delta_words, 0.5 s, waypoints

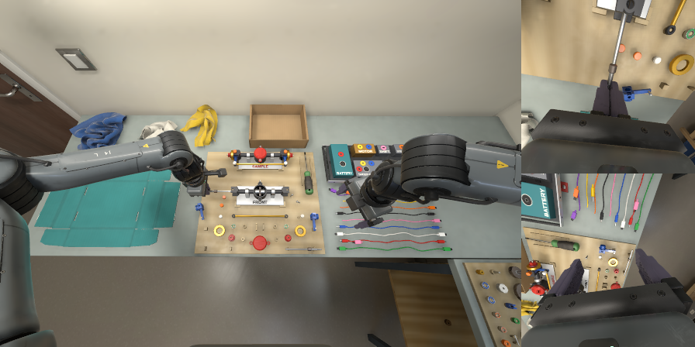R 261 546 135, 0 100 0, 33 0 -94, 94. L -209 694 237, 0 100 0, 0 0 -100, 6. Base. Head 0 66. Camera 769, 0 91 41, 100 0 0

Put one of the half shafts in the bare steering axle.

R right 0 L right 50 near 1 close 6 B500500500
